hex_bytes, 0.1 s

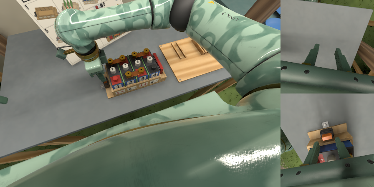R -162 404 256, 1 100 1, -32 0 95, 42. L -452 323 106, 0 100 0, -98 0 -21, 42. Base. Head -20 68. Camera 497, 0 92 38, 100 0 0

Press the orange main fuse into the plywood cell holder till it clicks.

7717F47217FE8038689EB8008008008008008009D5800800800800800
